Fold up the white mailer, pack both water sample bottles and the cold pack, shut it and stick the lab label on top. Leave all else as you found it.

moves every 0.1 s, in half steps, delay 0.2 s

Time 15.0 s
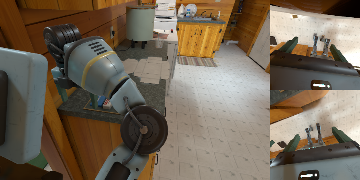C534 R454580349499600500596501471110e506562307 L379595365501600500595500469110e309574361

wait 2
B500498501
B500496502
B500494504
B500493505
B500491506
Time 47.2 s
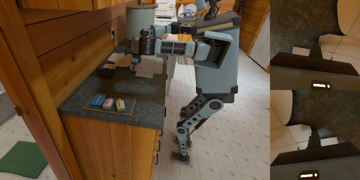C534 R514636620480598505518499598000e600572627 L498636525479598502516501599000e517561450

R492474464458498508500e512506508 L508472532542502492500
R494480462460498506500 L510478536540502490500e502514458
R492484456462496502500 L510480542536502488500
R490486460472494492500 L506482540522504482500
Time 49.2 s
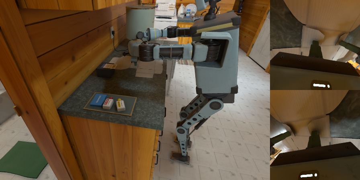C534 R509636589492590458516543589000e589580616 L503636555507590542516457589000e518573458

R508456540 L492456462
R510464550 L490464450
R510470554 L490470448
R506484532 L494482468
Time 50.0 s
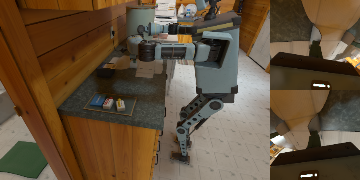C534 R511625601492590458516543589000e592573620 L501624543507590542516457589000e517567445

R532494512514500500515 L528494478496518504500
R564488524526500500500 L556486456492536508500e500480468
R578482524532502500529 L570482450492546512500e500474464
R564486496532502500500 L580490464490552514500e500480482
R544490468530500500529 L588502478488560514500e500488506
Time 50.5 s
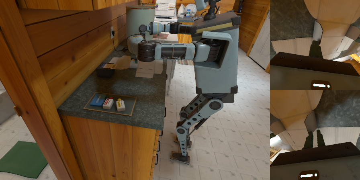C534 R517624604492594467516534593015e598571626 L506623538509592539528460587000e517565442

R520492446526500500500 L592510496488564514500e500490532
R508496434522500498529 L594518510488564516500e500492550
R502504430520500498500 L596522516488562516500e502494564
R500514432520500500528 L596520518490562514500e506492572
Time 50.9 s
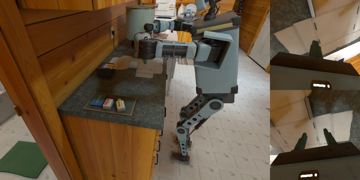C534 R527621599491599489517513598058e604566631 L525623534513596526566472570000e517562442

R500550434 L596520518490562514500
R498578438e468530474 L596520518488562516500
R500576462500500500500 L596520518488562516500
R500554488 L590518518490560514500
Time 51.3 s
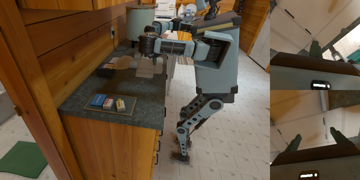C534 R527625584491600502517500599100e596565624 L545627537510599513593486534000e518560457

R500540498 L576514514492550512500
R500532500 L556512510494536510500
R500524500 L530506506496520506500
R500528502
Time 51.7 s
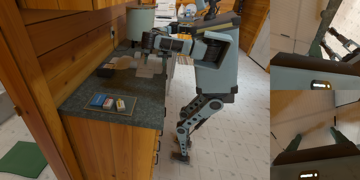C534 R527638579491600502517500598100e593571622 L564631541502600502600498492000e523560476

L498502500
L496502500500500498500
hold
hold
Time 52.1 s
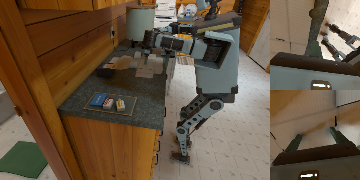C534 R527639579491600501517500599100e594572622 L569632542499600500599501483000e525560480

R500528500
hold
L496498502
L494498504
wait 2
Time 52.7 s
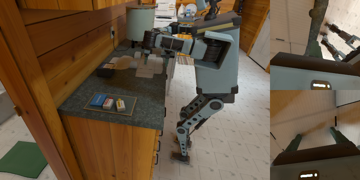C534 R527639579491600501517500599100e594572622 L569632542500600500599500483000e525560480

L494502502
L490516504
L484532504e500510502
L484534504
L486526506
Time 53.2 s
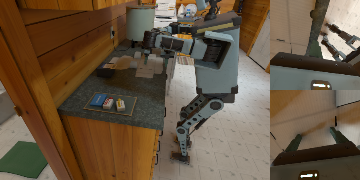C534 R527639579491600501517500599100e594572622 L568633542500600500599500483000e525561480

L490518506
L492512504
L494508502
hold
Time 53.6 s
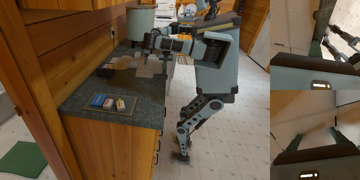C534 R527639579491600501517500599100e594572622 L565639543500600500599500483000e525563481

hold
L486504502
L478502504502500500500
L478494504514500498500
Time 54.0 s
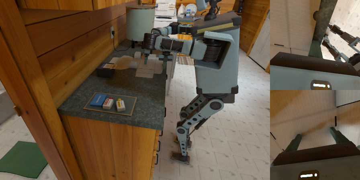C534 R527639579491600501517500599100e594572622 L565639543500600500598500483000e525564480

L480488504526498498500
R502530500 L482480506532498496500
L484478506532500498500
L480474508524500514500
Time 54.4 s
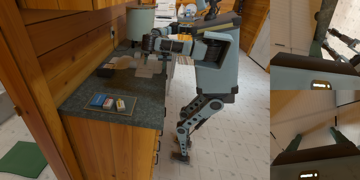C534 R527638579490600502518500598100e593572622 L563638543503599511598499483000e522564475

L476472508514500530500
L474470510510498538500
L470472510510498540500e514454528
L464474512508498540500
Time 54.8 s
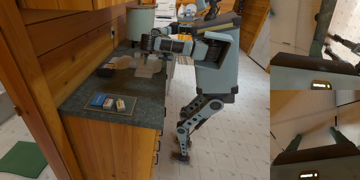C534 R527639579490599502518500598100e594572622 L561633543492596525597513482000e521562469

L458476512504498538500
L452484514494494528500
L446488514486492518500
L446494512482490510500
